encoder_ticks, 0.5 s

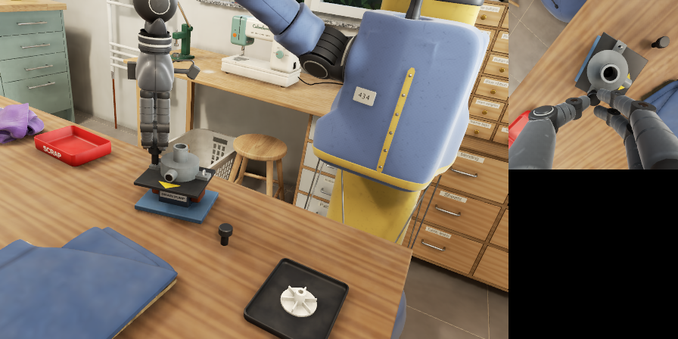R joints 134 39 -127 104 -76 30 101, 750 -293 948, 0 -1 -100, 68 73 0, 8, tips 0 -17 177, 15 15 178, -15 12 176. Torso joints 459. Camera 1272 257 1285, -77 -45 -46, -55 83 11
3578,2489,599,3230,1181,2388,3193,8,0,-17,177,15,15,178,-15,12,176,459

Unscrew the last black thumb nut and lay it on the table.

3609,2466,537,3232,1234,2414,2560,11,0,-17,177,15,15,178,-15,18,180,458
